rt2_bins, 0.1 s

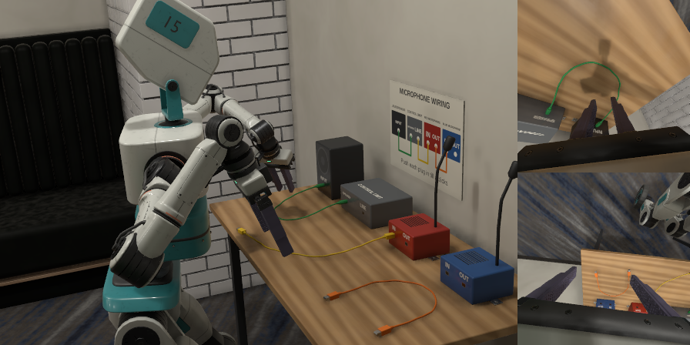R 276 -440 1052, 34 6 -94, -17 99 0, 128. L 401 367 873, 28 39 -87, -82 58 0, 34. Base. Camera 148 -1707 1609, 8 95 -31, 99 -10 -7

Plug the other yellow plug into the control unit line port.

0 128 128 128 128 128 128 0 116 113 127 130 128 152 187 128 128 128
